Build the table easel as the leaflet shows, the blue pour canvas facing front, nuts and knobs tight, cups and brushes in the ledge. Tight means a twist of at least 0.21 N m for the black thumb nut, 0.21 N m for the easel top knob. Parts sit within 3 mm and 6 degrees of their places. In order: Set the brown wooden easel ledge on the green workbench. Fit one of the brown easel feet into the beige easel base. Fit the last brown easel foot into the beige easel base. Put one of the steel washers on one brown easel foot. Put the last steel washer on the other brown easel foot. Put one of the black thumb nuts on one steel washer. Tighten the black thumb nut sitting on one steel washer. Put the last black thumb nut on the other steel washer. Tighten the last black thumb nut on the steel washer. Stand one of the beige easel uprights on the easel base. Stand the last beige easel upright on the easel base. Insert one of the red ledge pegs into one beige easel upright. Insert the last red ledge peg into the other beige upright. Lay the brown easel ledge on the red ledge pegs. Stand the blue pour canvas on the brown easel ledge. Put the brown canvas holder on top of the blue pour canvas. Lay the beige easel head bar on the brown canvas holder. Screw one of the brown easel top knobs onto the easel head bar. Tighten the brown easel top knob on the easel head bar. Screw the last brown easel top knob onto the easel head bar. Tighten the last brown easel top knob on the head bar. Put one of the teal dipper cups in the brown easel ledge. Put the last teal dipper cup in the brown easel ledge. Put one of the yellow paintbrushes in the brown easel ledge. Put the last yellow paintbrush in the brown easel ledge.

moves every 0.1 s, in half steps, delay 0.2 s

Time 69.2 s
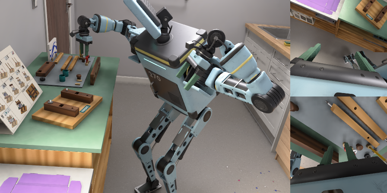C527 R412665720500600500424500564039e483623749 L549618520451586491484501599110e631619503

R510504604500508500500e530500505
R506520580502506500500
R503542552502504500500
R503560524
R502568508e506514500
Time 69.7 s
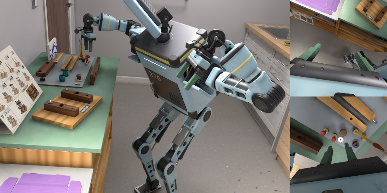C527 R414668746500600501427500569039e491624751 L549618520450586491484501599110e632618503

R500556500e502516500
R500538500e500512500
R500518500
hold
hold
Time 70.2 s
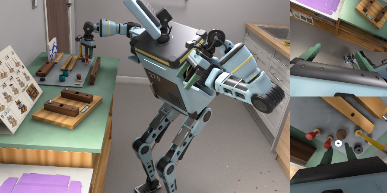C527 R414682748500600501428499569039e492627751 L549618520451587491484501599110e631619503

hold
R500508498
R500516496498502502500
R498522498
R500522500500500500500
R500520500
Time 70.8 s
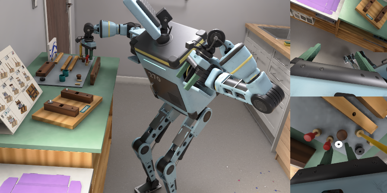C527 R414684747499600501428499569039e493627751 L549618520451587491484501599110e631619503

R500516500
R500510500
hold
hold
R500500500500500500462
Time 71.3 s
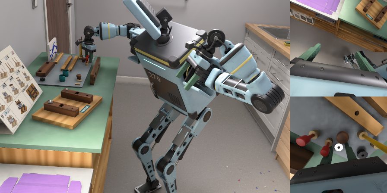C527 R414689747499600501428499569039e492628751 L549618520451587491484501599110e631619503

hold
hold
hold
hold
hold
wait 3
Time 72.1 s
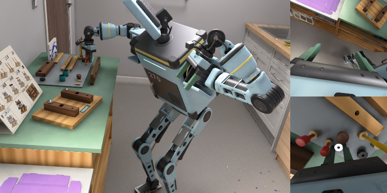C527 R414689747499600501428499569025e492628751 L549618520451586491484501599110e631619503

hold
R500486500
R500470500e500500500
R500448500e500496500
R500432500e498488500
R500422500e498484500
R500424494e496484500
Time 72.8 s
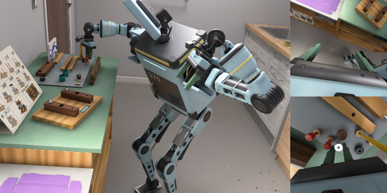C527 R414680747499600500428499569025e493627751 L549618520451587491484501599110e631619503

R497442468500504500500e488486498
R497464438500508500500e488492498
R496482410500510500500e478502496
R496492396500512500500
R496500388500512498500
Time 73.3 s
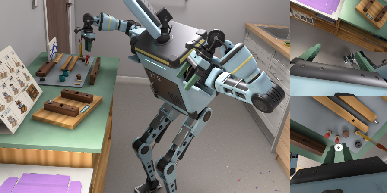C527 R414665738499600501431499572025e491624751 L549618520451587491484501599110e631619503

R496500388498512498500
R496500388498512500500e452502489
R496498390498512500500e442506483
R496498390500512500500e436502479
R496500390500512500500e429500473
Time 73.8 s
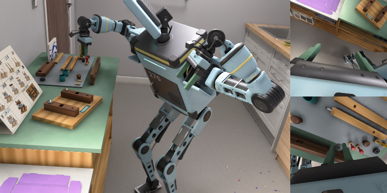C527 R414665708499600501439499580025e481623749 L549618520451587491484501599110e631619503

R496500388500512500500e423504468
R496500390498512500500
R494500388498514500500
R496500390500514500500
R496498388500512500500
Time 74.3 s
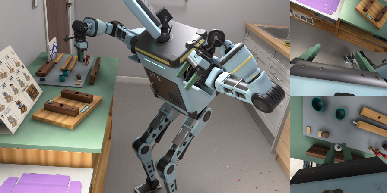C527 R413665679500600501449499586025e462624741 L549618520451586491484501599110e631619503

R496500390500512500500
R496500388500512500500
R496500388500512500500
R494498390498512500500
R496498390498512500500
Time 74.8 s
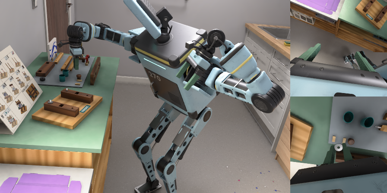C527 R413665648500600501459499591025e440626723 L549618520451587491484501599110e631619503

R496500388500512502500e448498405
R496500388500512502500
R496498390498512500500
R496500390498512500500
R496502398500512502500
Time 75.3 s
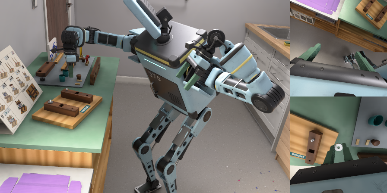C527 R413665619500600501470499595025e425627696 L549618520451587491484501599110e631619503

R496506416500510502500
R497514448
R498524480498502500500
R500518498
R500506502
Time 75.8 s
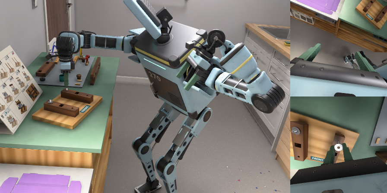C527 R412667597500600501478499597025e420627673 L549618520451587491484501599110e631619503

hold
hold
R500504500
R500510500
R500512500
R500510500
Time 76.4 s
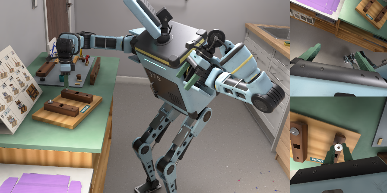C527 R412669597500600500478500598025e420629674 L549618520451586491484501599110e631619503

R502506500
hold
hold
hold
R500504500
